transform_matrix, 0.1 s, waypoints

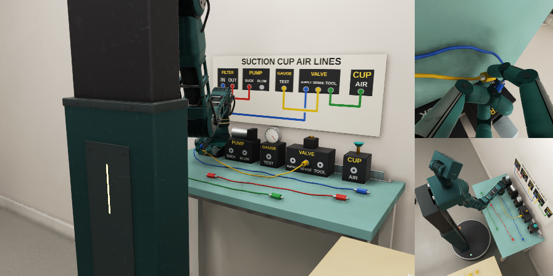R 507 192 36, 27 61 -75, 30 68 67, 23, tips 0 29 106, 13 7 150, -13 8 150. Base. Camera -672 -518 376, 84 50 -20, 51 -86 0
matrix: -0.913 0.304 0.272 0.507 0.408 0.681 0.608 0.192 0.000 0.666 -0.746 0.036; gripper: 0.023; thumb: 0.000 0.029 0.106; index: 0.013 0.007 0.150; middle: -0.013 0.008 0.150
base: 0.000 0.000 0.000

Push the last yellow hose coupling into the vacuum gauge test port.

matrix: -0.615 0.505 0.605 0.494 0.786 0.449 0.425 0.103 -0.057 0.737 -0.673 0.082; gripper: 0.009; index: -0.004 -0.002 0.139; middle: 0.003 -0.002 0.139
base: 0.000 0.000 -0.001
